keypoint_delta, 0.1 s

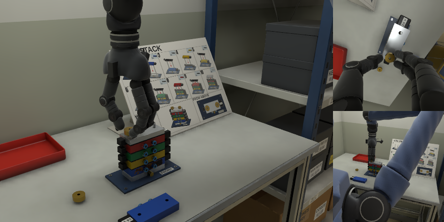R -88 284 654, -1 100 0, 85 1 -53, 28, tips 0 -26 177, 15 24 178, -15 25 178. Base. Camera 427, 0 36 93, 100 0 0

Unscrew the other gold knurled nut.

R501500502514501512486500483t500501499i500500500m500500500 B500500500
